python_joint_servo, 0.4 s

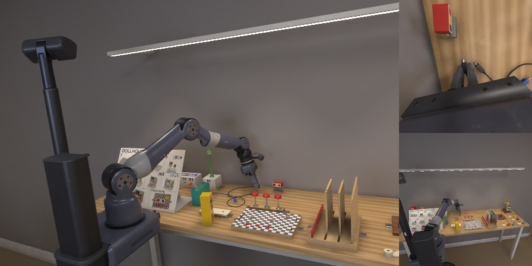R joints 26 72 37 -16 63 63, 650 -347 39, 4 -29 -96, -99 -14 1, 11. Torso joints 592. Base. Camera -826 -892 618, 85 49 -18, 48 -87 -10
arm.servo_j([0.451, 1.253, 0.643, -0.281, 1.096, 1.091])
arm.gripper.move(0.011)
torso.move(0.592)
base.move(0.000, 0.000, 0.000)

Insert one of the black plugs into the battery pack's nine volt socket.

arm.servo_j([0.356, 0.975, 1.142, -0.267, 0.813, 0.848])
arm.gripper.move(0.000)
base.move(0.000, 0.000, -0.001)
